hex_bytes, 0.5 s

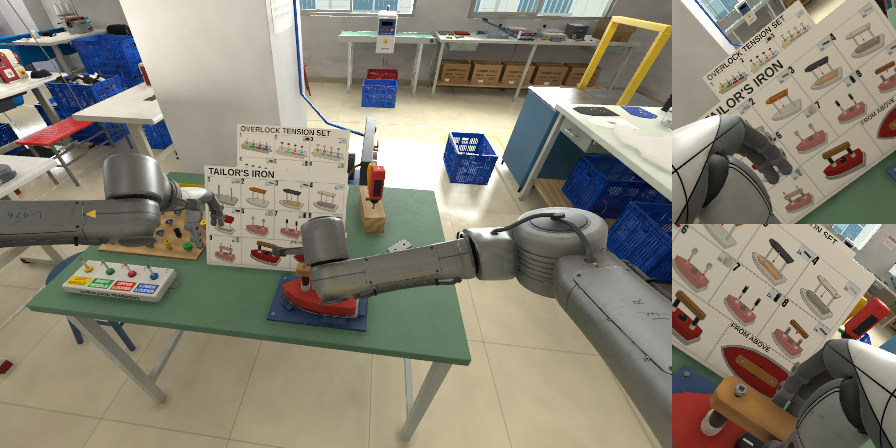R -26 556 482, -2 100 1, 12 -1 99, 26, tips 15 29 134, 26 72 135, 7 72 135, -11 47 60. L -295 462 516, 0 100 0, -14 0 -99, 61, tips 12 -12 134, 26 -89 135, 7 -89 135, -11 -44 71. Base. Head 8 40. Camera 693, 0 65 76, 100 0 0

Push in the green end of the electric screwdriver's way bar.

80780279A8008008009627EE7827FD8038738028018738038007EA857B539685AA800800800687800800800800800800800800800800800800800800800800800
